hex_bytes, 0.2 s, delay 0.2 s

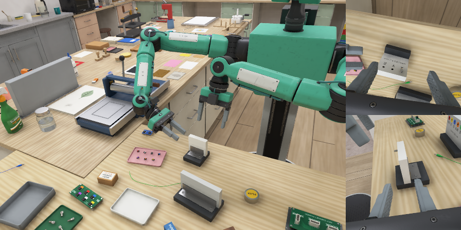R -11 598 796, 75 39 -53, -58 0 -81, 38. L 112 532 780, -20 96 -20, 86 7 -50, 85. Base. Camera 669, -3 54 84, 100 6 0

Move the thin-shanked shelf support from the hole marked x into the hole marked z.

8057FB801800800800A6B8017FE8197F28038363A3800800800
